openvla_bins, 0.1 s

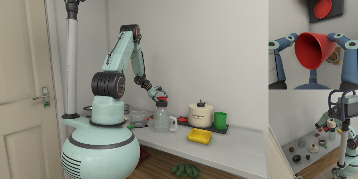R 214 90 1261, 68 68 26, -70 71 -2, 77, tips 0 -48 146, 40 23 147, -40 23 146. Base. Camera 449, -2 -99 -17

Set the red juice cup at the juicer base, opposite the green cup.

139 129 116 128 133 129 112 128 128 128 128 128 128 128 128 128 128 128 128
